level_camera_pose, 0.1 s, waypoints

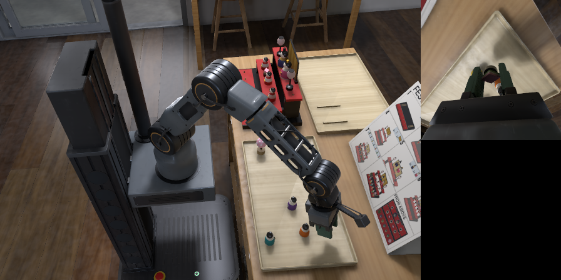R 265 893 524, 21 97 -13, -53 0 -85, 31. Base. Camera 962, -4 72 70, 100 6 0
R566723381521597487447500415031 B500500500

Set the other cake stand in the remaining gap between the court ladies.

R559716398520597489453500412025
